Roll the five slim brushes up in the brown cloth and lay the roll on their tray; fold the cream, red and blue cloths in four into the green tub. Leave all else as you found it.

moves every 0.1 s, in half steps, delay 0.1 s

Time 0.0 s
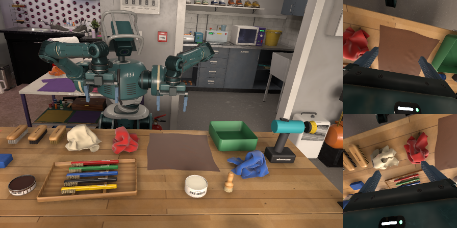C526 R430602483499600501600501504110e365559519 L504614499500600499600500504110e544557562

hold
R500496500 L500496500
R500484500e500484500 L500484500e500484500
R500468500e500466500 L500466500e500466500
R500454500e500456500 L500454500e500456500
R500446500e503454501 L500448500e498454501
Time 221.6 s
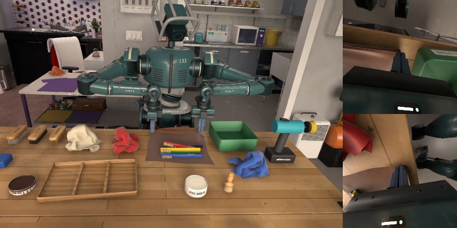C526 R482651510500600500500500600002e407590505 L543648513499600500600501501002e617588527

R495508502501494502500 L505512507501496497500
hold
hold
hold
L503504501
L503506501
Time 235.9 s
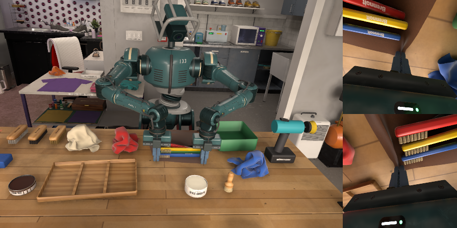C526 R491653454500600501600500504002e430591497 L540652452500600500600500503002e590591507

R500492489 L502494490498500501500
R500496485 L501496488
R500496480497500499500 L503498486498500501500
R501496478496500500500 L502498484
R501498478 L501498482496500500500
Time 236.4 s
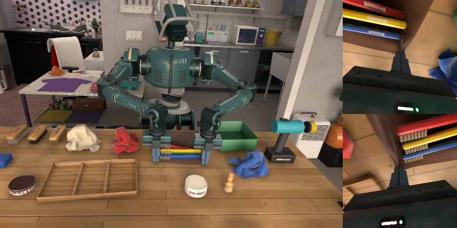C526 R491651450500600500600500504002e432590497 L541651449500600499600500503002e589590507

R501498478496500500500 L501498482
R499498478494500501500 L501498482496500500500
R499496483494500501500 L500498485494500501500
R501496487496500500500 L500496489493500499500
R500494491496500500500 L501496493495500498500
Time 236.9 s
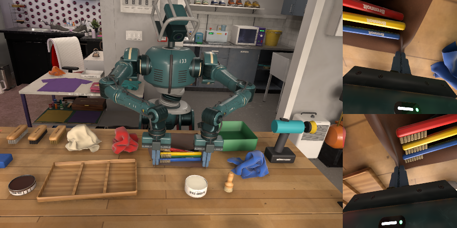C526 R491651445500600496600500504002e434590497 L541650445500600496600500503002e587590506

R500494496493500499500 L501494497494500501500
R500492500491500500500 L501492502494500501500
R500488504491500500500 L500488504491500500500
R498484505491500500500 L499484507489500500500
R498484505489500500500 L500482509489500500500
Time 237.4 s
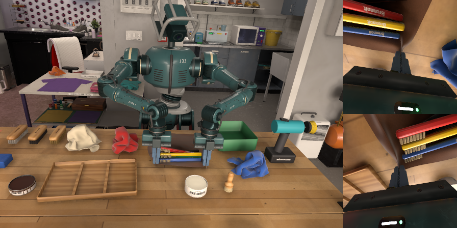C526 R491648444501599489600500504002e432589497 L541648444500599489600500503002e590589507

R501484506489500500500e480484504 L499482507489500500500
R499484507489500500500 L501484506489500500500
R499484507489500500500 L501486508491500500500
R501490506493500499500 L501490506493500499500
R502490504496500500500 L500490504493500499500
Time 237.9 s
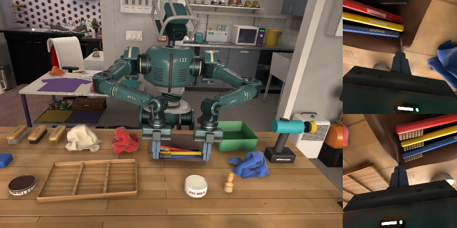C526 R491644446501598479600500504002e427585498 L541643446500598479600501503002e595586510

hold
R500498500498500501500
hold
hold
hold
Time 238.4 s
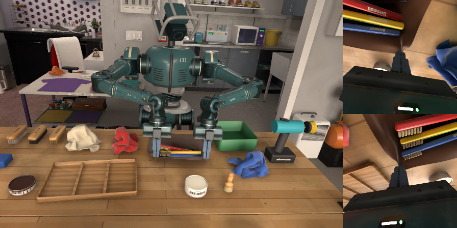C526 R491642446501597476600500504002e426585498 L541642447501597476600500503002e597586510

hold
hold
hold
hold
hold
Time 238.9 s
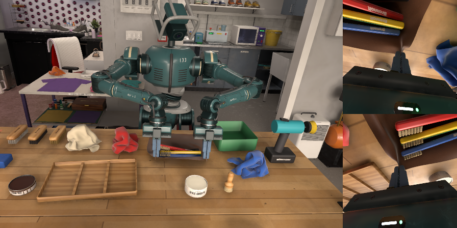C526 R491642446501597476600500504002e426585498 L541642447501597476600500503002e596586510

hold
hold
hold
hold
hold
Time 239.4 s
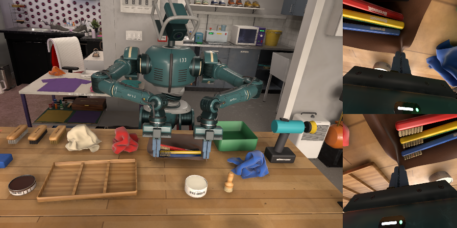C526 R491642446501597476600500504002e426585498 L541642447501597476600500503002e596586510

hold
hold
hold
hold
hold
hold
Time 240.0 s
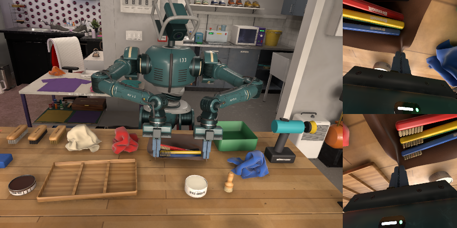C526 R491642446501597476600500504002e426585498 L541642447501597476600500503002e596586510

hold
R499496503497500499500 L501496502497500499500
R498492505493500499500 L500490504494500501500
R499486507491500500500 L499486507491500500500
R499486507489500500500 L500486509491500500500
R499484507489500500500 L500486511489500500500
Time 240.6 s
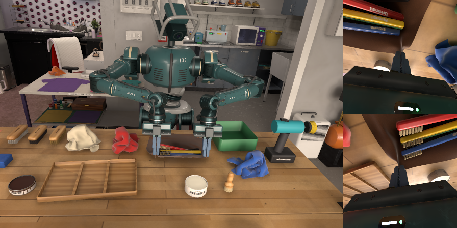C526 R491640447501596471600500504002e424584498 L541640448501596471600500503002e598585511

R498484510488500499500 L500482511487500499500
R499482512487500499500 L500482511487500499500
R499484512487500499500 L500484511488500499500
R500486509487500501500 L500486511488500499500
R500486511489500500500 L500488511489500500500
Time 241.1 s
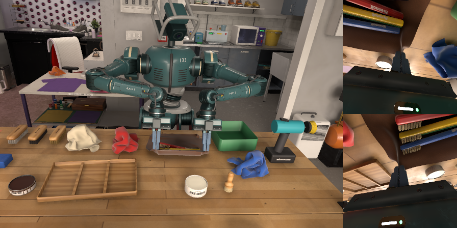C526 R490636450502592461600500504002e419582499 L541636451501592461600500503002e602584514

R499488512489502500500 L501488513489500500500
R499490512489500500500e488488503 L500488515489500500500e510490507
R500490515489500500500 L500490515491500500500
R499488518488500499500 L500490515490500498500
R499490518489500500500 L499490518488500499500
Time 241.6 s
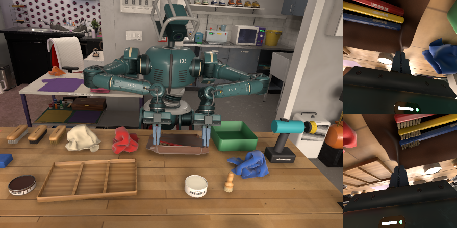C526 R490633454502587450600500504002e417580500 L541632455502587451600500503002e606583517

R498492516489500500500 L500492520489500500500
R500492515491500500500 L500494520491500500500
R500492515491500500500 L499492518491500500500
R500492515491500500500 L500492515491500500500
R499494513491500500500 L501494513491500500500
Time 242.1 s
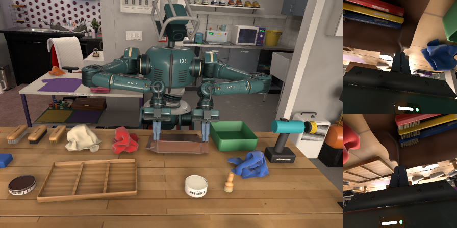C526 R490630458502582442600500504002e415580501 L540630460502582442600500503002e609583519

R499496512494500501500 L500496511
R500496509496500502500 L500498509496500500500
L500498504
hold
hold
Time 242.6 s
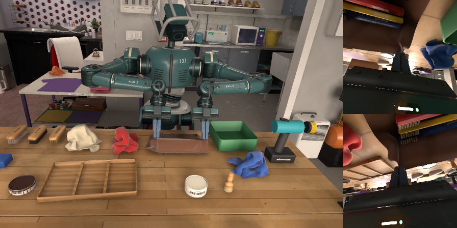C526 R490629460502579439600500504002e414579501 L540629462502579438600500503002e610583520

hold
hold
hold
hold
R498500501499500498500
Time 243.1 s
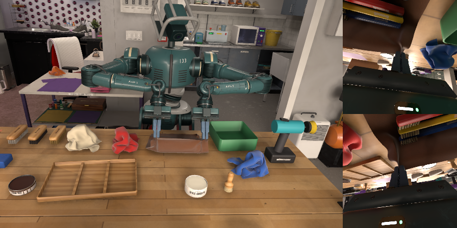C526 R490629460502579439600500504002e414579501 L540629462502579439600500503002e610583520

hold
R500500500
hold
hold
hold
hold
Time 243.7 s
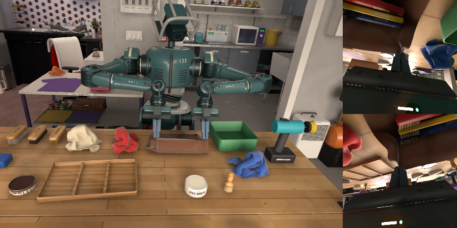C526 R490629460503579439600500504002e414580501 L540629462502579439600500503002e610583520

hold
hold
hold
hold
hold
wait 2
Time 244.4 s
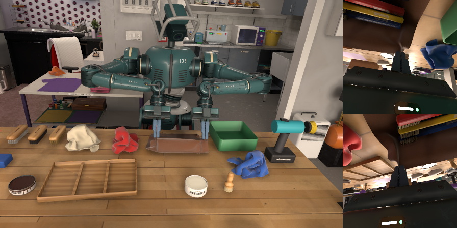C526 R490629460503579439600500504002e414580501 L540629462502579439600500503002e610583520

hold
hold
hold
hold
hold
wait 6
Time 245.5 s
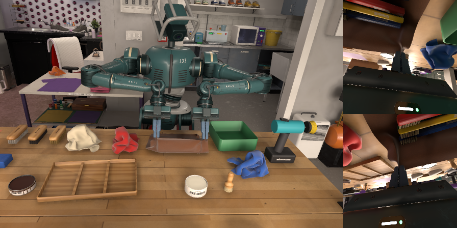C526 R490629460503579439600500504002e414580501 L540629462502579439600500503002e610583520

hold
hold
hold
R499502507498500501500 L499502507497500499500
R500502515494500501500 L500502515496500500500
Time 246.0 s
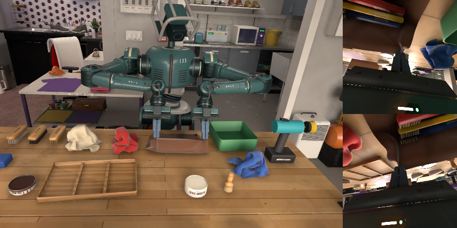C526 R490629460503579439600500504002e414580501 L540629462502579439600500503002e610583520

R500504520491500500500 L500504520494498501500
R501504522491500500500 L499506522491498500500
R500506524491502500500 L500506524490500498500
R500506524491502500500e501502497 L500506524491500500500
R500506524491500500500e504500498 L500506524492500501500
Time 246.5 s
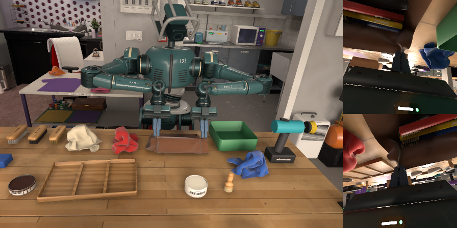C526 R490630466503574433600500503002e414581501 L540630467503574433600499504002e612585522

R499506522493500499500 L501508522491500500500e504504505
R500508520494500501500 L500508520493500499500
R499510518494500501500 L499508518496500500500
R499514518496500500500 L499512518496500500500
R499514518496500500500 L499516518496500500500
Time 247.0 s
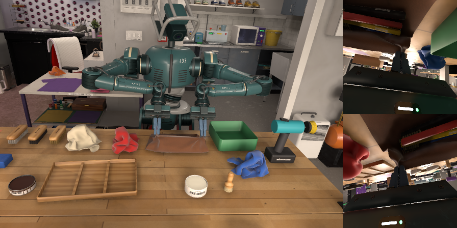C526 R490632472503569428600499503002e414582501 L540632473503570428600500504002e613587523

R500514515496500500500 L499516518496500500500
R500514515496500500500 L500516515496500500500
R498516516496500502500 L500516515
R500516515496500502500 L498516516497500499500
R499512513 L499514513496500500500
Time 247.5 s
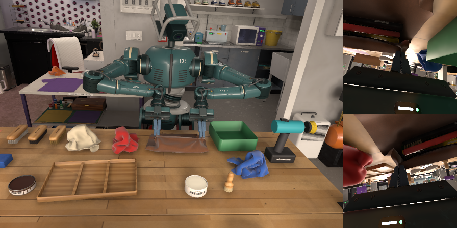C526 R489636476503566425600500503002e416586501 L540637478503567426600500504002e613591524

R499512512497500499500 L500512511
R500510509 L500510511
R501508506498500501500 L500508509497500499500
R500504504 L500504504
L501502502500500500500
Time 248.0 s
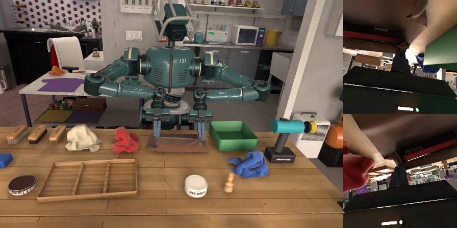C526 R489639479503564423600499503002e417589501 L540640481503564424600500504002e613594524

hold
hold
hold
hold
hold
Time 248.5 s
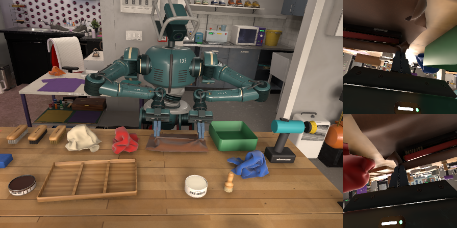C526 R489639479503564423600500503002e417589501 L540640481503564424600500504002e613594524

hold
hold
hold
hold
hold
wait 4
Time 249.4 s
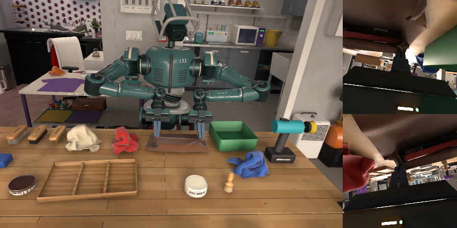C526 R489639479503564423600500503002e417589501 L540640481503564424600500504002e613594524

hold
hold
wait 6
R501504502 L499504503
R502506504500500500510 L500508504500500500510
R499506503
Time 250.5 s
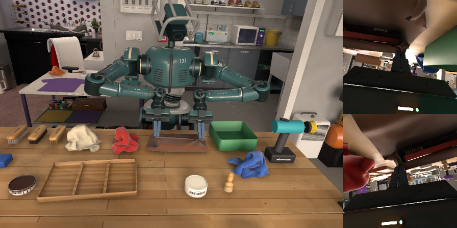C526 R489640479503564423600500503002e417589501 L540640481503564424600500504002e613594524

hold
R500500500
hold
hold
hold
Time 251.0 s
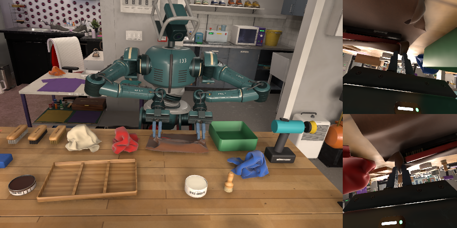C526 R489640480503564423600500503012e417589501 L540641482503564424600500504012e613594524

hold
hold
hold
hold
hold
hold
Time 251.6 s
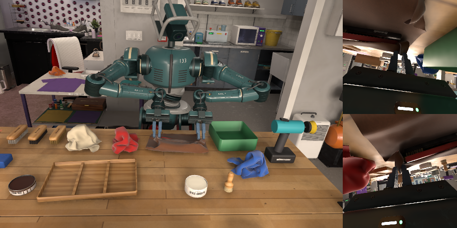C526 R489640480503564423600500503012e417589501 L540641482503564424600500504012e613594524

hold
hold
hold
hold
hold
hold
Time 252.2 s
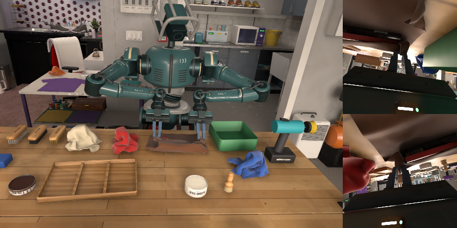C526 R489640480503564423600500503012e417589501 L540641482503564424600500504012e613594524

hold
hold
hold
hold
hold
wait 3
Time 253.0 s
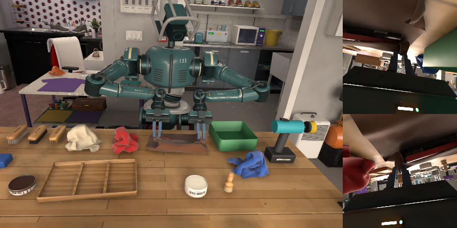C526 R489640480503564423600500503012e417589501 L540641482503564424600500504012e613594524

hold
hold
hold
hold
hold
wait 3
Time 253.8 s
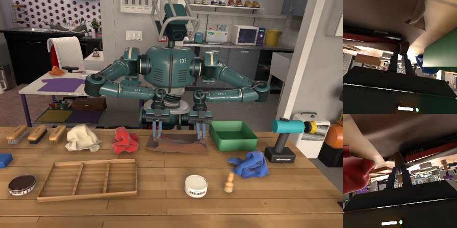C526 R489640480503564423600500503012e417589501 L540641482503564424600500504012e613594524

hold
hold
hold
hold
hold
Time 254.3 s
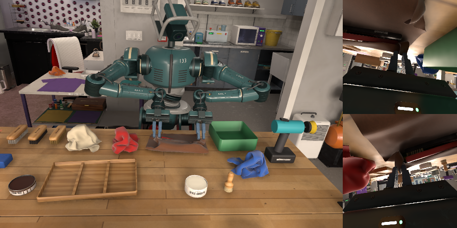C526 R489640480503564423600500503012e417589501 L540641482503564424600500504012e613594524

hold
hold
hold
hold
hold
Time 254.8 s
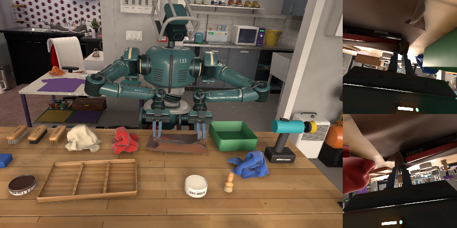C526 R489640480503564423600500503012e417589501 L540641482503564424600500504012e613594524

hold
hold
hold
hold
hold
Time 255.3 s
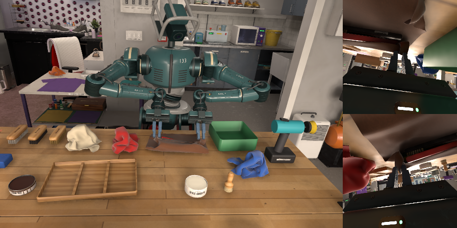C526 R489640480503564423600500503012e417589501 L540641482503564424600500504012e613594524

R500500500500500500512 L500500500500500500512
hold
hold
hold
hold
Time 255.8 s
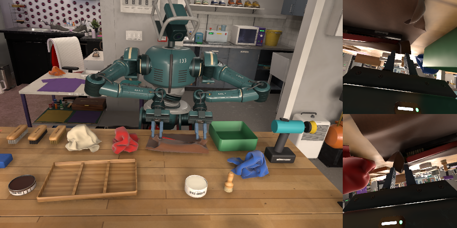C526 R489640480503564423600500503024e417589501 L540641482503564424600500504024e613594524

R501494502502500499500 L499496503503500501500
R501488506504500500505 L500488504504500500505
R499482512509500500500 L500480509508500499500e499476494
R500476515513500501506e493478499 L499474513511500500500
R499474518515500500500e496474500 L496470517515500500500
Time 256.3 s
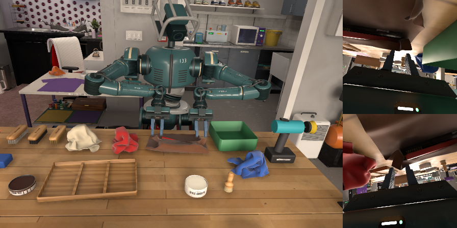C526 R489637482503568427600500503032e417588501 L540638483503568427600500504029e613592524

R500474520516500502500 L498472521518500501505
R500480520518500501500 L498478521518500501500
R500488520520500500504 L500486520518500501500
R499496522522500501500 L496494521521500502500
R500502526524500500500 L495500524524500500500
